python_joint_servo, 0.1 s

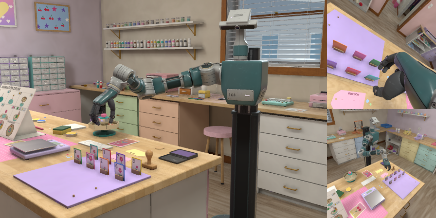R joints 61 60 -44 86 48 -81 41, 627 -418 173, 0 0 -100, 90 -44 0, 44, tips 14 17 124, 24 77 125, 7 76 125, -10 41 66, -21 39 59. Torso joints 628. Base. Camera 1744 473 459, -87 -47 -16, -48 88 0
arm.servo_j([1.063, 1.042, -0.761, 1.493, 0.841, -1.415, 0.716])
arm.gripper.move(0.044)
arm.move_thumb(0.014, 0.017, 0.124)
arm.move_index(0.024, 0.077, 0.125)
arm.move_middle(0.007, 0.076, 0.125)
arm.move_ring(-0.010, 0.041, 0.066)
arm.move_little(-0.021, 0.039, 0.059)
torso.move(0.628)
base.move(0.000, 0.000, 0.000)

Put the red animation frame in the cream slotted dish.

arm.servo_j([1.065, 0.943, -0.780, 1.384, 0.851, -1.304, 0.569])
arm.move_index(0.024, 0.076, 0.125)
arm.move_middle(0.006, 0.077, 0.125)
arm.move_ring(-0.010, 0.041, 0.065)
